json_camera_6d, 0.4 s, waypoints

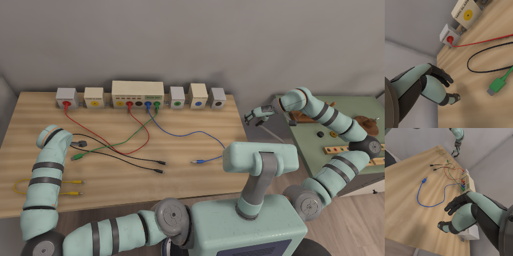R 257 -19 916, -19 55 82, -98 -18 -10, 26, tips 13 20 104, 18 59 105, 4 59 105. L -505 68 788, -39 62 68, 52 76 -39, 28, tips 13 -19 105, 18 -59 105, 3 -60 105. Base. Camera 1653, 19 -55 -81
{"right": {"position": [0.257, -0.019, 0.916], "rotation": [-0.094, 0.818, -0.568, -0.978, -0.183, -0.101], "gripper": 0.026, "thumb": [0.013, 0.020, 0.104], "index": [0.018, 0.059, 0.105], "middle": [0.004, 0.059, 0.105]}, "left": {"position": [-0.505, 0.068, 0.788], "rotation": [0.756, -0.203, 0.622, 0.523, 0.759, -0.388], "gripper": 0.028, "thumb": [0.013, -0.019, 0.105], "index": [0.018, -0.059, 0.105], "middle": [0.003, -0.060, 0.105]}, "base": [0.000, 0.000, 0.000]}

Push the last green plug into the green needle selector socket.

{"right": {"position": [0.266, -0.019, 0.923], "rotation": [-0.094, 0.814, -0.573, -0.976, -0.189, -0.109], "gripper": 0.026, "thumb": [0.013, 0.019, 0.104], "index": [0.018, 0.059, 0.105], "middle": [0.004, 0.058, 0.105]}, "left": {"position": [-0.495, 0.063, 0.787], "rotation": [0.752, -0.196, 0.629, 0.523, 0.759, -0.388], "gripper": 0.028, "thumb": [0.013, -0.019, 0.105], "index": [0.018, -0.059, 0.105], "middle": [0.003, -0.059, 0.105]}, "base": [0.017, -0.059, 0.002]}
